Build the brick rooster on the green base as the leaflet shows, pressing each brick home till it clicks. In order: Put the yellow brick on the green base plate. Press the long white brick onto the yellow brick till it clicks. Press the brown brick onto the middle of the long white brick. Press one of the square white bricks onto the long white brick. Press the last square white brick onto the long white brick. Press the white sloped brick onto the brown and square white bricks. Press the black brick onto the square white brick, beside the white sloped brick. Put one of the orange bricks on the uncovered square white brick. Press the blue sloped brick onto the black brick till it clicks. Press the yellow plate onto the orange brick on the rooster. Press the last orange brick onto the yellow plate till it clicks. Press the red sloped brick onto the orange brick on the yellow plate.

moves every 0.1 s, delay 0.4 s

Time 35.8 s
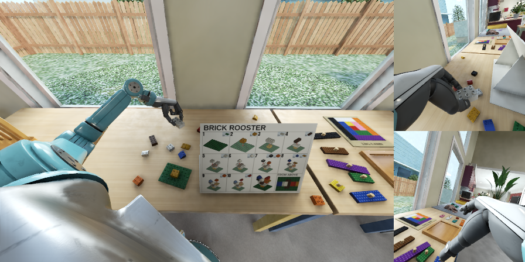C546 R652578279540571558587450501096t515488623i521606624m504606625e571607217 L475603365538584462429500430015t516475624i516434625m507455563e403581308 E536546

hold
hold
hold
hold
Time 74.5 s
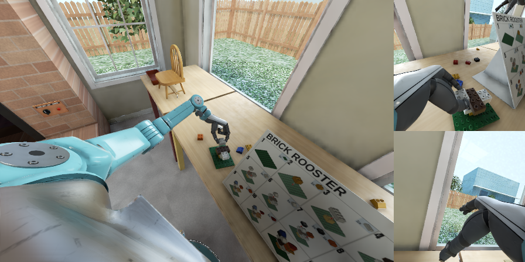C546 R648568269541571558587450501096t515488623i521606624m504606625e579606208 L528625353514576437403499477014t515473624i515432625m507456563e454585324 E536546

hold
hold
L498501498502500500500
L497502496503500499500
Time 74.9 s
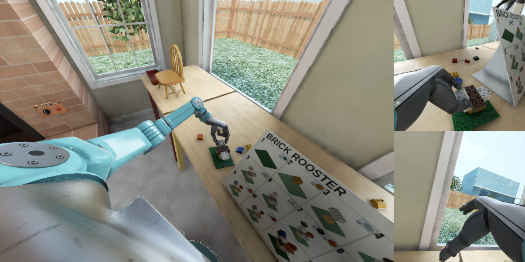C546 R648568269541571558587450501096t515488623i521606624m504606625e579606208 L528627353514576436402499478014t515473624i515432625m507456563e455585324 E536546

L497503497
L499503499
L500502501
L500502500
L500502500
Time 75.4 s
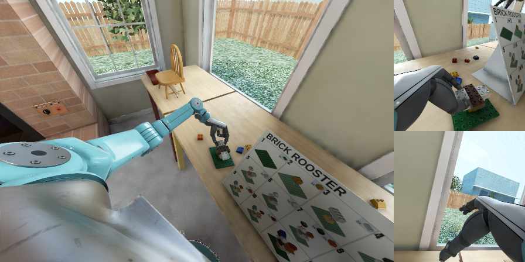C546 R648568269541571558587450501096t515488623i521606624m504606625e579606208 L527628352515578439402501478014t515473624i515432625m507456563e453587322 E536546

L500502500
hold
L500502500
hold
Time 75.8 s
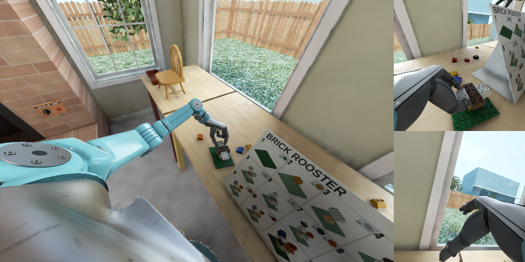C546 R648568269541571558587450501096t515488623i521606624m504606625e579606208 L527629352515577438403501478014t515473624i515432625m507456563e453587322 E536546

hold
hold
L500500499
L500498499
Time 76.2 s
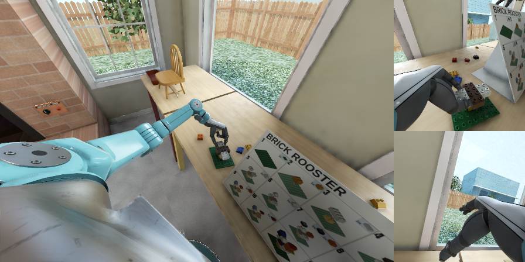C546 R648568269541571558587450501096t515488623i521606624m504606625e579606208 L527629352515577438403501478014t515473624i515433625m507456563e453587322 E536546

L501498500
L501498501500501500500
hold
L500500500
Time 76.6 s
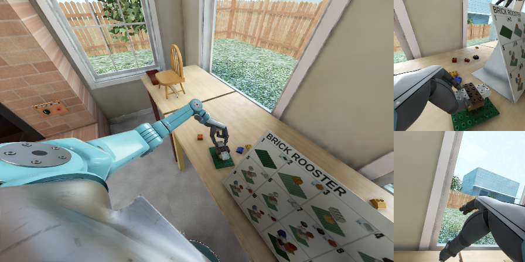C546 R648568269541571558587450501096t515488623i521606624m504606625e579606208 L527629352515578439402501478014t515473624i515432625m507456563e453587322 E536546

L500502499
L500503500
hold
L500501500
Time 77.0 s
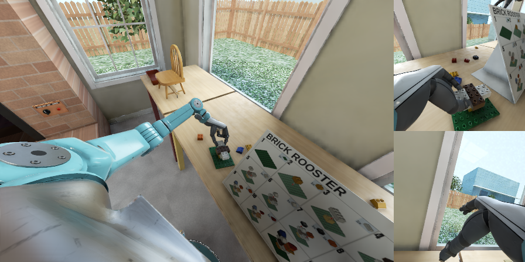C546 R648568269541571558587450501096t515488623i521606624m504606625e579606208 L527628352514578438402501479014t515473624i515432625m507456563e454586323 E536546

hold
L500502500
hold
hold
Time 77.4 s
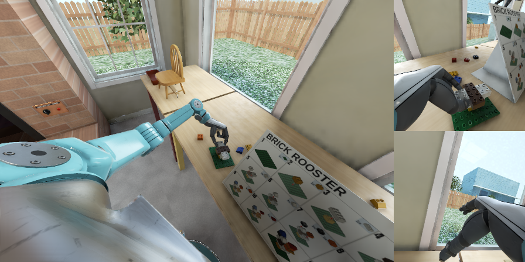C546 R648568269541571558587450501096t515488623i521606624m504606625e579606208 L527629352514577438402501479014t515473624i515432625m507456563e454587323 E536546

hold
L500502499
L501504498
L500505498
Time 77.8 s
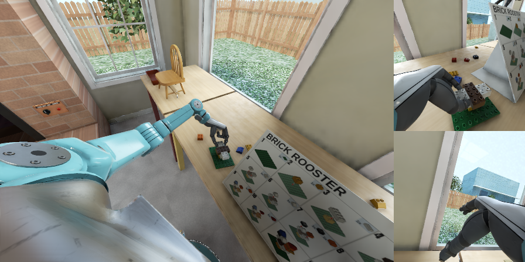C546 R648568269541571558587450501096t515488623i521606624m504606625e579606208 L527629352514577438402501479014t515473624i515432625m507456563e454587323 E536546

L500505498
L500504499
hold
Lt499484496i503518495
hold
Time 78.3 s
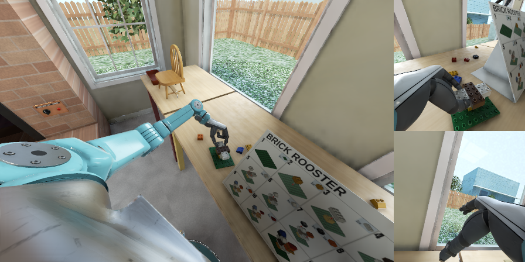C546 R648568269541571558587450501096t515488623i521606624m504606625e579606208 L527630352514578438402501479014t516473624i515432625m507456563e454587322 E536546

hold
L500502499t500491498i502509498
L500500500t500499500i500499500
L500499500t500501500
L500498500t500501500i499498500
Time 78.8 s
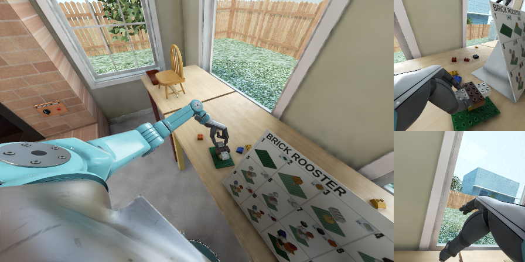C546 R648568269541571558587450501096t515488623i521606624m504606625e579606208 L527630352514577438402501478014t515474624i515433625m507456563e454587322 E536546

L500495500t500502500i500498500
L500491500t500502500i500498500
L500489500t500505500i500496500m500501504
L500489500t500505500m500500506
L500493500i500497500m500500506
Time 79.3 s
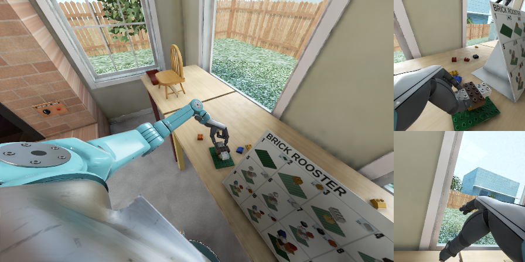C546 R648568269541571558587450501096t515488623i521606624m504606625e579606208 L527629352514578438402501479017t515476624i515430625m507456563e454587322 E536546

Lm500500506
Lm500500505
Lm500500504
L500499501500499500500t500503500i500498500
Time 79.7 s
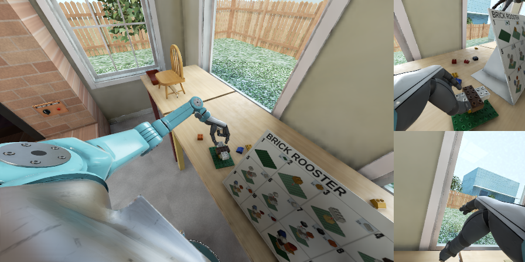C546 R648568269541571558587450500096t515488623i521606624m504606625e579606208 L527625352514578438402501479024t515480624i515426625m507456568e453586323 E536546

L500494504500495500500
L500490507500490500500
L500491510500486500500m500500501
L500494512500483500500
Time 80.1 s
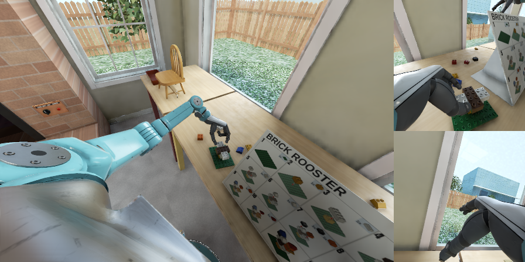C546 R648568269541571558587450501096t515488623i521606624m504606625e579606208 L527625352514577438402501479025t515481624i515425625m507456573e453586323 E536546

L500497512500482500500e481505496
L500498511500482500500
L500498511500482500500
L500497511500482499500
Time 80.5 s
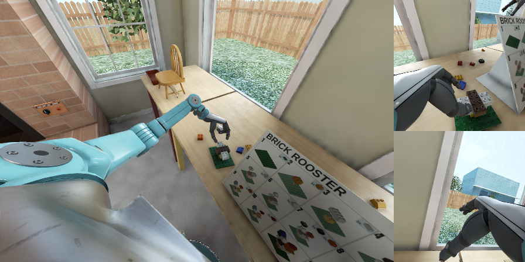C546 R648568269541571558587450501096t515488623i521606624m504606625e579606208 L528621356526578442408500460029t515484624i515423625m507456574e447588322 E536546

L500498510500482499500
L500498510500482500500
L500498509500483500500
L501498510500483500500
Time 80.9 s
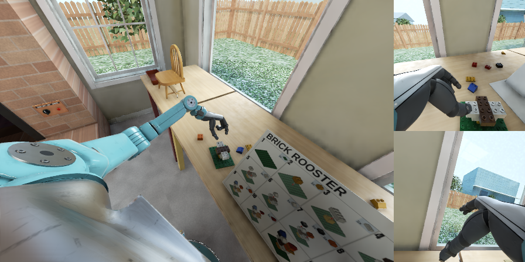C546 R648568269541571558587450501096t515488623i521606624m504606625e579606208 L529620361540577451422501437029t515484624i515423625m507456574e440590319 E536546

L501499510500482500500
L501498511500482500500
L501498513500482500500
L502498514500483500500
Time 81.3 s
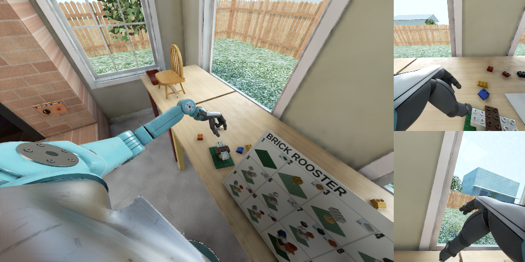C546 R648568269541571558587450501096t515488623i521606624m504606625e579606208 L529619365550577461438501421029t515484624i515423625m507456574e436592317 E536546

L501499509500489499500
hold
hold
hold
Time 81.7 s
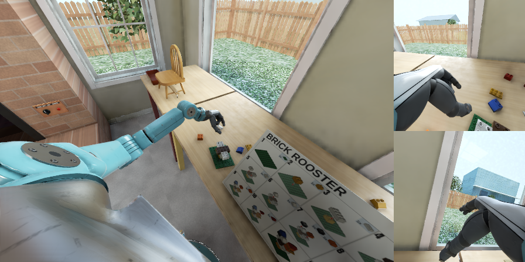C546 R648568269541571558587450501096t515488623i521606624m504606625e579606208 L530618372559577478464501407029t515484624i515423625m507456574e437595314 E536546

L501505507500493500500
L501510513499486500500
L501511514499482500500
L501510513500482500500
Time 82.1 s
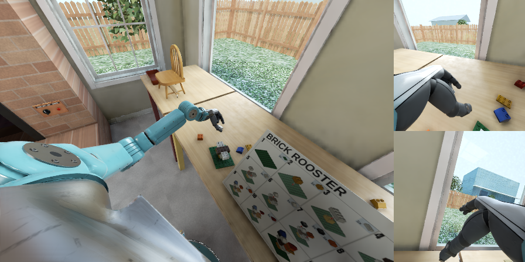C546 R648568269541571558587450501096t515488623i521606624m504606625e579606208 L530618373561577480467501406029t515484624i515423625m507456574e437595314 E536546

L501509512501482500500
L501509511500482500500
L502509510500482500500
L502509510500482501500
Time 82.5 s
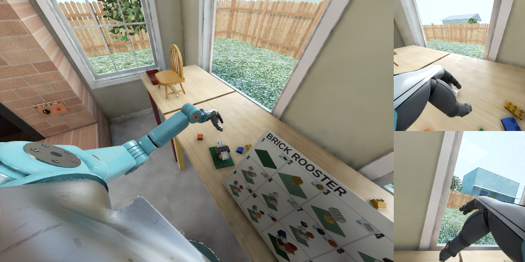C546 R648568269541571558587450501096t515488623i521606624m504606625e579606208 L530622378564577491487500401029t515484624i515423625m507456574e443599310 E536546

L502509510500482501500
L502509510500482500500
L502509510500482500500e520499497
L502509510500482500500e517495503
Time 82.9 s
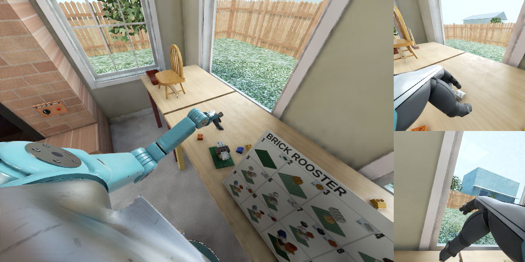C546 R648568269541571558587450501096t515488623i521606624m504606625e579606208 L531626383564576508513500401029t515484624i515423625m507456574e452603305 E536546

L502510512501481500500e518492506
L502511511501482500500e519490507
L502511510500485500500e517489508
L501510508500488500500e514490509
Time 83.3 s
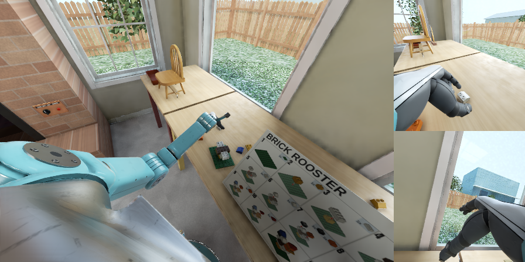C546 R648568269541571558587450500096t515488623i521606624m504606625e579606208 L532629388559577524539499408029t515484624i515423625m507456574e461603303 E536546

L501509505500493500500e509493506
L501507502500497500500
L500504500
L500502500
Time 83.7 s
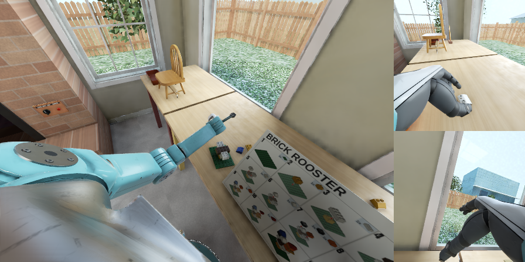C546 R648568269541571558587450500096t515488623i521606624m504606625e579606208 L532634394552576538560500420029t515484624i515423625m507456574e468598307 E536546

hold
hold
hold
L499504500
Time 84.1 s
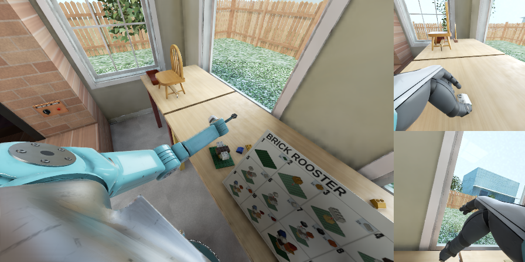C546 R648568269541571558587450500096t515488623i521606624m504606625e579606208 L532637395550576541563500423029t515484624i515423625m507456574e469598307 E536546

L498507501t500497500i500502500
L499509501t500495500i500505500
L500509500
L500507500t500496500i500504500
L500505500t500496500i500504500
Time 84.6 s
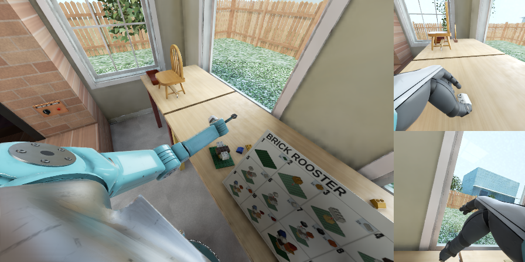C546 R648568269541571558587450501096t515488623i521606624m504606625e579606208 L532638395550576541563500423029t515484624i515423625m507456574e469598307 E536546

Li500504500
Lt500497500i500504500
Lt500496500i500504500
L500499500i500504500
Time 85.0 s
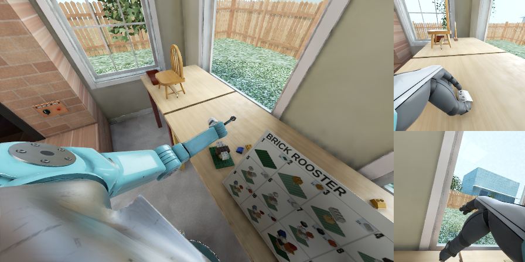C546 R648568269541571558587450501096t515488623i521606624m504606625e579606208 L532641395550576541563500423021t515479624i515428625m507456574e470598307 E536546

L500493500i501503499
L499486500t501491498i502510498m500500497
L499476500500502500500t501484495i502516495
L498467500500504500500t501482495i502517495m500500497e487499508
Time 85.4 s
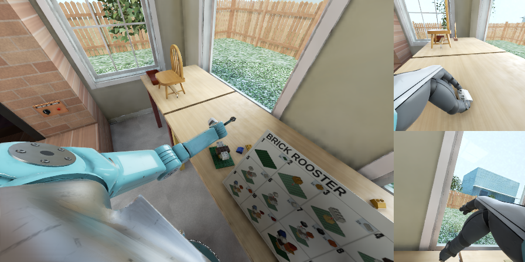C546 R648568269541571558587450501096t515488623i521606624m504606625e579606208 L532641395550576541563500423017t515476624i515432625m507456574e470598307 E536546

L494457498500506500500t501482495i502518495m500500497e479499510
L489452494500509500500m500500497e474500509
L478456488500510500500m500500497e465504505
L468465482500511500500m500500497e456505501
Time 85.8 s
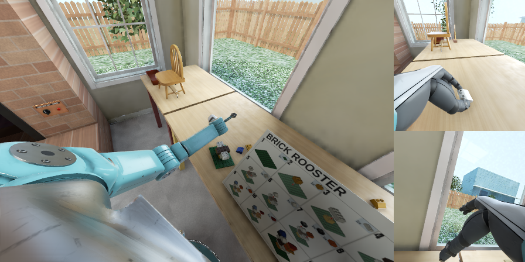C546 R648568269541571558587450501096t515488623i521606624m504606625e579606208 L531629395552576539560500420014t515474624i515433625m507456571e467598308 E536546

L460478477499512500500e447506496
L455488474499513500500m500500497e441504491
L453495473500513500500e436501486
L452499473500513500500m500500497e434494483
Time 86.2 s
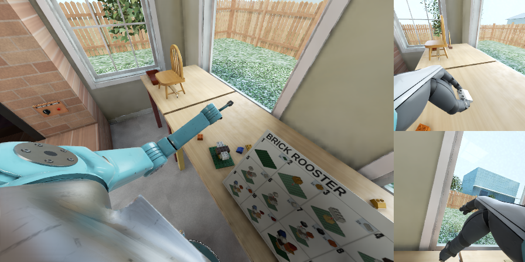C546 R648568269541571558587450501096t515488623i521606624m504606625e579606208 L523613390556576532550500413014t515474624i515434625m507456568e452599310 E536546

L452501473499514500500e433487481
L453501473499514500500e433479478
L453500474500514500500m500499498
L453500473500514500500
